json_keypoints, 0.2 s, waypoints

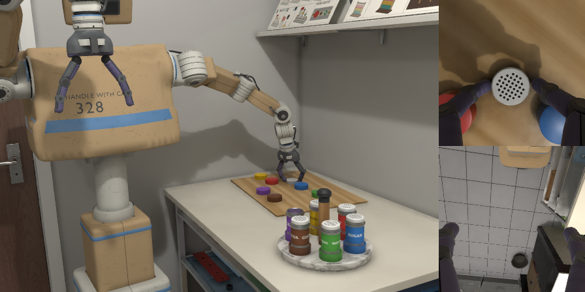R 394 -113 468, 0 0 -100, 0 100 0, 126, tips 0 -74 146, 0 74 147. L -111 780 24, -14 26 -95, 88 47 0, 49, tips 0 33 146, 0 -33 146. Base. Camera 1365 -340 568, -86 46 -21, 48 88 -4
{"right": {"points": [394.0, -112.9, 588.4, 393.7, -186.2, 468.5, 393.7, -40.1, 468.2], "thumb": [0.0, -74.4, 146.1], "index": [0.0, 73.6, 146.7]}, "left": {"points": [-94.1, 748.1, 138.9, -80.1, 795.9, 24.4, -141.4, 763.6, 24.4], "thumb": [0.0, 32.8, 146.1], "index": [0.0, -33.2, 146.5]}, "base": [0.0, 0.0, 0.000]}

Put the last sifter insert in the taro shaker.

{"right": {"points": [393.6, -113.1, 588.4, 393.5, -186.3, 468.5, 393.4, -40.2, 468.3]}, "left": {"points": [-94.0, 747.9, 138.9, -88.8, 791.3, 24.4, -132.6, 768.1, 24.3], "thumb": [0.0, 27.8, 146.1], "index": [0.0, -28.2, 146.5]}}
